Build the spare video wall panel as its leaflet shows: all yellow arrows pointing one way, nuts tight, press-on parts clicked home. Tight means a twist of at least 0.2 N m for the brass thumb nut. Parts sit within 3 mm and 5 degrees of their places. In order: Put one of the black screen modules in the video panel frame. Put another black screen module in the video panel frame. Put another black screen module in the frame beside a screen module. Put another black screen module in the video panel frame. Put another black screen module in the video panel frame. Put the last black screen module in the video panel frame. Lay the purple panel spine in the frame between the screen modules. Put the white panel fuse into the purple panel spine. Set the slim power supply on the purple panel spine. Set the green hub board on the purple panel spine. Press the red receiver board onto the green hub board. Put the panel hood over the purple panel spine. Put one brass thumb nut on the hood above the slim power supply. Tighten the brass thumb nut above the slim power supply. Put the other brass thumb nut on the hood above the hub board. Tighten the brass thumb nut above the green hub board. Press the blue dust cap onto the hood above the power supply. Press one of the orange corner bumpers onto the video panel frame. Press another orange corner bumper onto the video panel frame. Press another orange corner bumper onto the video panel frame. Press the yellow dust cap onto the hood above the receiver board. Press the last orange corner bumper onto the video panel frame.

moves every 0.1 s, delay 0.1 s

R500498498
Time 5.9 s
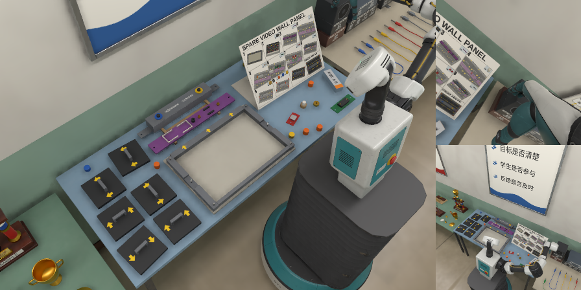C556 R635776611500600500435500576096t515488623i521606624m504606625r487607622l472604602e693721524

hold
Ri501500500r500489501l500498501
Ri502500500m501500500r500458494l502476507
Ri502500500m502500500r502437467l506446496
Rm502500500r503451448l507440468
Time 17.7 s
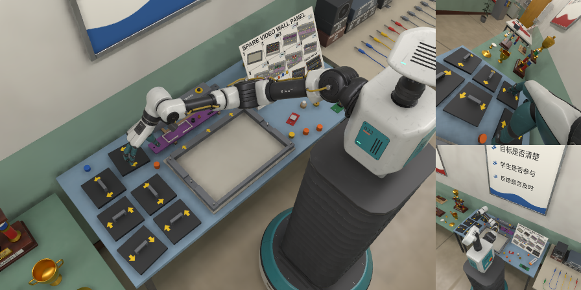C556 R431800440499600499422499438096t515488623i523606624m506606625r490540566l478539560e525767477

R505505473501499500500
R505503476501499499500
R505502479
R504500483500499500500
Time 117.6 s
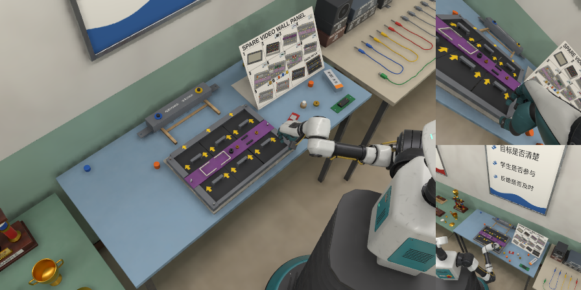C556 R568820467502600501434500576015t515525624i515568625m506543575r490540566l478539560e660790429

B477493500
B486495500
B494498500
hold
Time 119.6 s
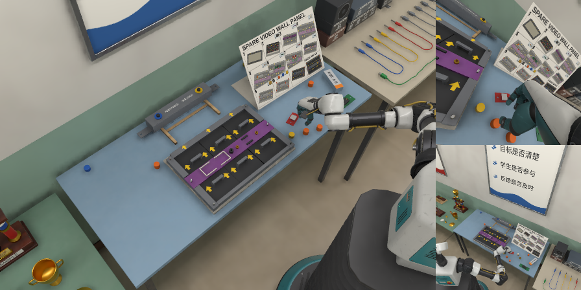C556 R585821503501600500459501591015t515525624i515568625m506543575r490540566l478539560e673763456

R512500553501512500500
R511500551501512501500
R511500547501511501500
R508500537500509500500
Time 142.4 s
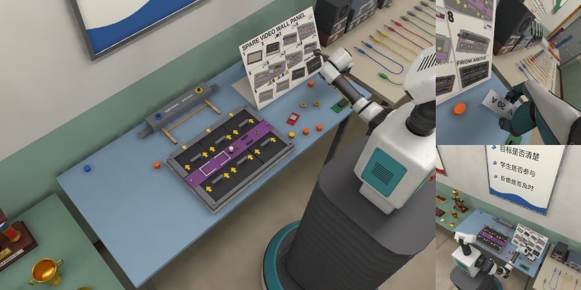C556 R626823558500600500540500591032t515522624i523570625m506570625r490542556l478541551e655794467

R495494486500469500500
R496495485500470501500
R496495486500470501500
R496495486500469500500
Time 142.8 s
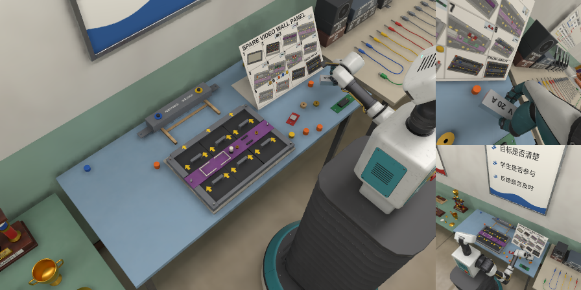C556 R625822553500600500497500600032t515522624i523570625m506570625r490543556l478542551e668795463

R495495486500469500500
R495495486500469501500
R495495486499469501500
R495495486499469500500
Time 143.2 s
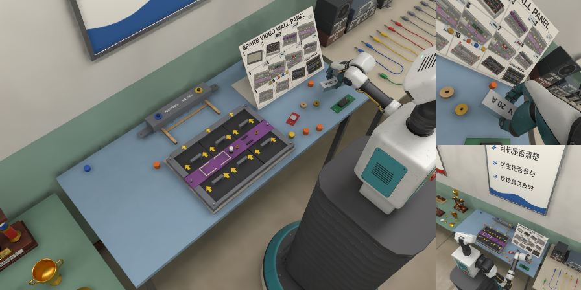C556 R623820547500600500453500588032t515522624i523570625m506570625r490543556l478542551e683790464

R495494487500469500500
R495495487500469501500
R496495487499470501500
R496495486499470500500
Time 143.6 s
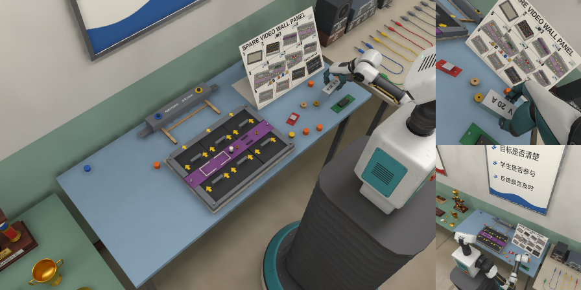C556 R621819542500600500419500559032t515522624i523570625m506570625r490543556l478542551e693782469

R495495487500469500500
R495495487500469500500
R496495487499469500500
R496495487499469500500
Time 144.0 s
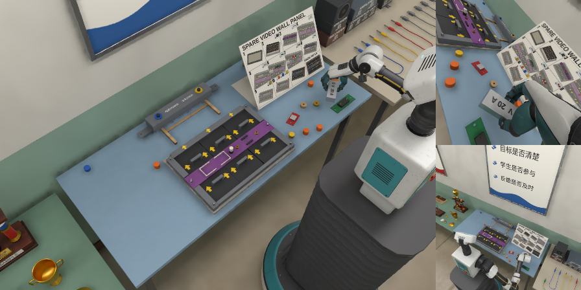C556 R619818536500600501401500517032t515522624i523570625m506570625r490543556l478542551e695777474

R495495488499471500500
R495495488499472500500
R496495489499475500500
R497496491500481500500
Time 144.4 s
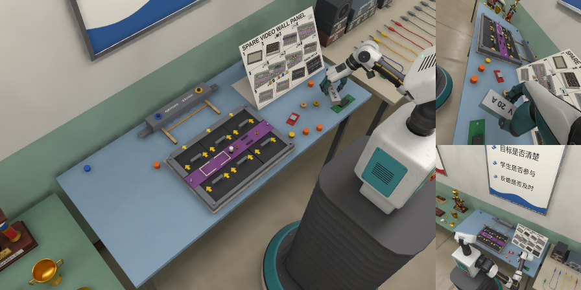C556 R617817531500600500403500477032t515522624i523570625m506570625r490543556l478542551e689778478

R498497495500489500500
R499497497500495500500
hold
hold
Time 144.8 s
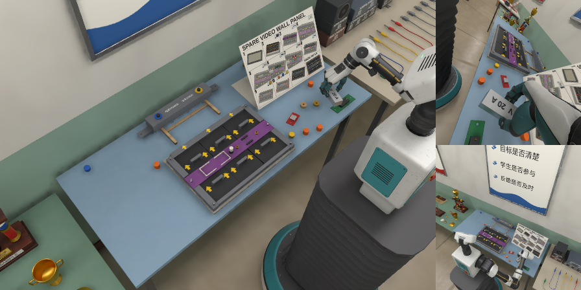C556 R617816530500600500406500466032t515522624i523570625m506570625r490543556l478542551e687778479

hold
B500500502
B501500507
B501499515
B502498523
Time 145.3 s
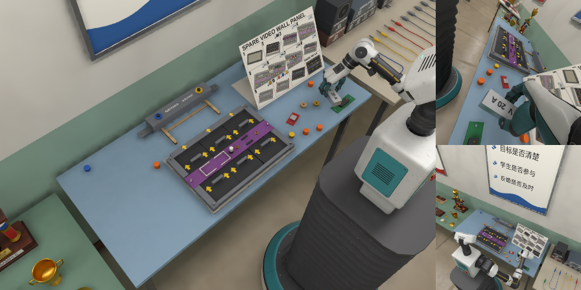C556 R614816530500600500407500464032t515522624i523570625m506570625r490543556l478542551e685778481

R499498500 B503498530
B503498537
B504497545
B504497552
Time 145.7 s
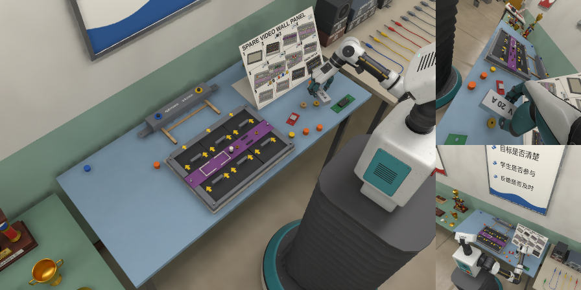C556 R599816530500600500411500454032t515522624i523570625m506570625r490543556l478542551e675779489

B505497557
B505496562
B506496567
B506496571
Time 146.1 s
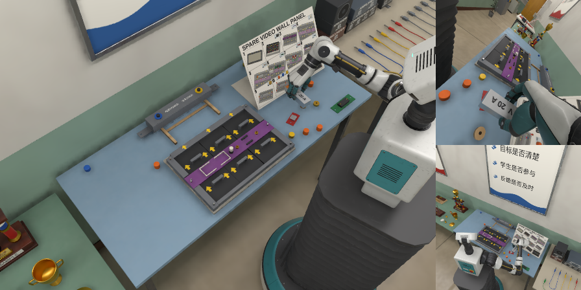C556 R574816526500600500421500438032t515522624i523570625m506570625r490543556l478542551e656779500

B507496575
B507496578
B507495581
B507495583
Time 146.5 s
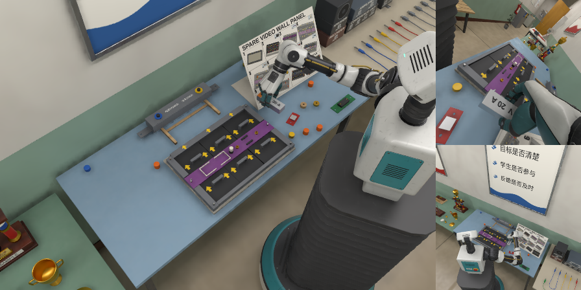C556 R544816515500600500438500422032t515522624i523570625m506570625r490543556l478542551e630779508

B507495583
B507495583
B507496580
B507496579
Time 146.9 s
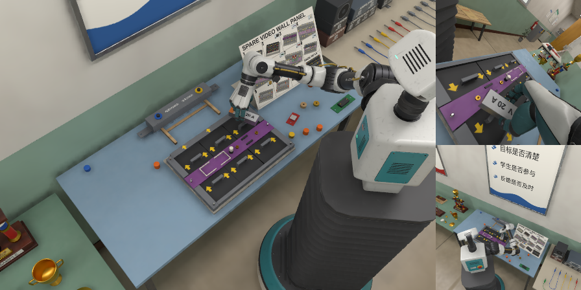C556 R517816495500600500460500409032t515522624i523570625m506570625r490543556l478542551e602779511

B507496577
B507496574
B506496571
B505496565
